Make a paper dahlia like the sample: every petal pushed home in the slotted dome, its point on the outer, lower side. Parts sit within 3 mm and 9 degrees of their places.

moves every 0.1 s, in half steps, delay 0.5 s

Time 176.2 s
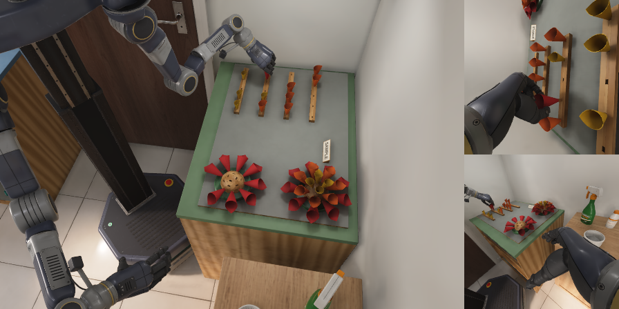C555 R430719323496572569598490516096t515488623i521606624m504606625r487607622l472604602e364691343 L523739522539587530442498581013t515473624i515434625m507456570r490460562l479460556e443704473

L480476472527522493500i501508499m500500497l500499498
L482476470529524492500t501493498i501508498m500499498r499499499l500499498
L481478468530524494500
L479480468530524494500t501492498i501509498m500499499r499499499
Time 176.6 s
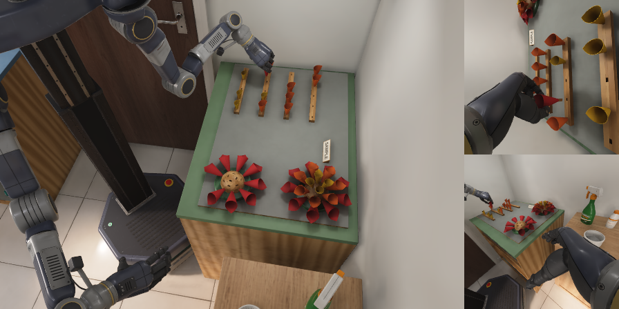C555 R430719323496572569598490516096t515488623i521606624m504606625r487607622l472604602e364691343 L521733519545582535450490586011t515472624i515434625m507456566r491460559l479460554e440706470

L478480464528524495500
L477480459528524497500
L476480455530524496500i501507498r500499499
L475482453530524496500
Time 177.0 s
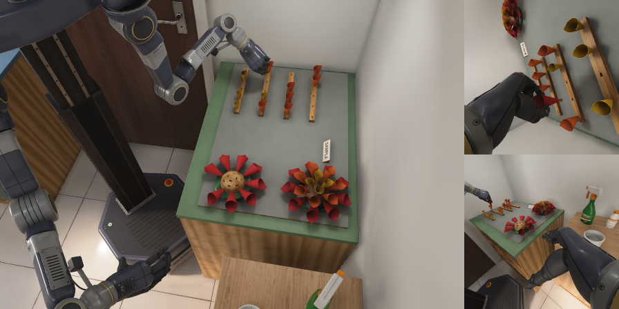C555 R430719323496572569598490516096t515488623i521606624m504606625r487607622l472604602e364691343 L518728512556570544465472590011t515472624i515435625m507456563r490459557l478459551e433708464

L473482451531524498500
L472484447531524500500
L471486444529522501500
L470488440529524499500
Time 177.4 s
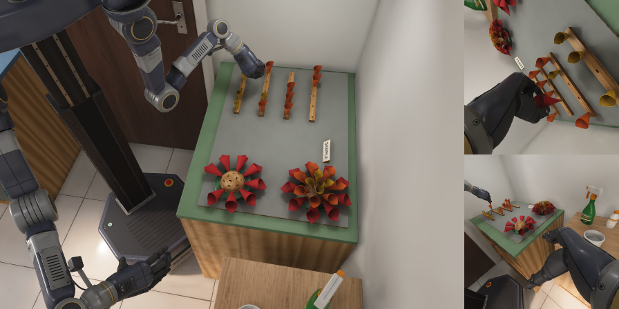C555 R430719323496572569598490516096t515488623i521606624m504606625r487607622l472604602e364691343 L514724505565560546479456587011t515472624i515436625m507455563r490458556l478458551e427708459

L469488436529524501500
L468490434530524503500
L468494432530524503500
L465498429528524503500
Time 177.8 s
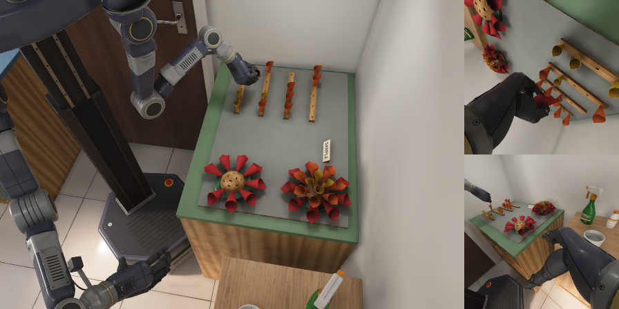C555 R429719323496572569598490516096t515488623i521606624m504606625r487607622l472604602e364691343 L509720493574548547493436577010t515471624i515436625m507455563r490457556l478458551e416708451

L462498427528526503500e430468500
L462500427528526505500e436466507
L462504425528526505500e443466513
L461506423526526506500e448464497
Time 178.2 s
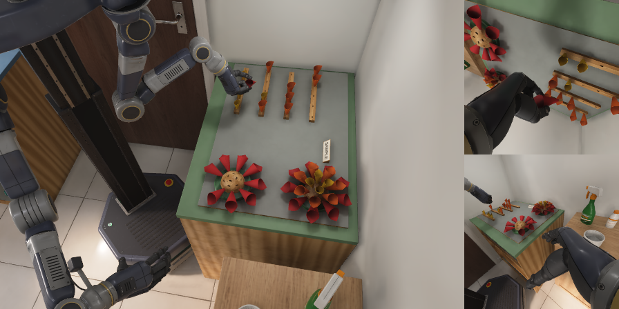C555 R429719323496572569598490516096t515488623i521606624m504606625r487607622l472604602e364691343 L501717476583537541508419557010t515471624i515437625m507455563r490457556l478458551e397703445

L459510424527526507500e454460473
L459512424527526507500e455450456
L459516424525528508500e458448457
L459518424525528510500e465454468
